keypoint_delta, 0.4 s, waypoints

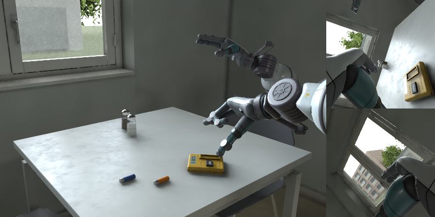R 188 101 1284, -89 -10 -45, -39 -35 85, 119, tips 21 -14 152, 30 130 154, 6 130 155. L 148 318 845, -67 73 14, 15 31 -94, 83, tips 21 14 152, 22 -125 154, 8 -54 93. Camera 449, 0 27 96, 100 0 0

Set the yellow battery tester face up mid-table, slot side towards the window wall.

R500500500500500500500500500 L483552558496491486557555488t500500500i500496498m500500500
